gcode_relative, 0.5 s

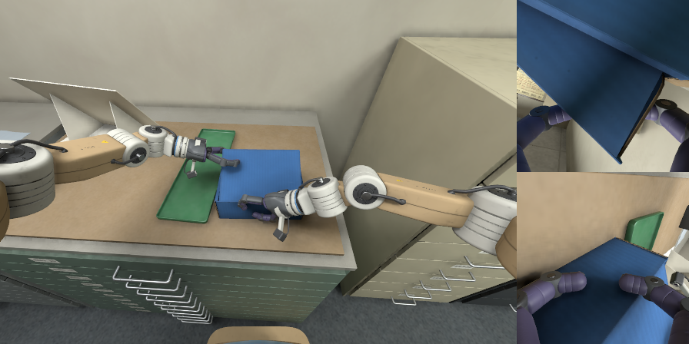R 418 30 61, 25 74 -62, 1 64 77, 30, tips 0 -23 130, 0 23 131. L 552 59 139, 9 -93 -35, 88 23 -41, 49, tips 0 33 131, 0 -32 131. Base. Head 0 46. Camera 99 1 553, 69 0 -72, 0 -100 0

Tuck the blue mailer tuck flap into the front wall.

T1 G91 G1 X-0.3 Y-0.3 Z0.1 A0.0 B0.0 C0.0 S30.3
T2 G91 G1 X9.0 Y1.8 Z-9.7 A7.3 B-9.4 C-1.8 S30.7
T2 M100 (thumb) 0.0 -3.9 -1.1
T2 M100 (index) 0.0 5.3 -1.4
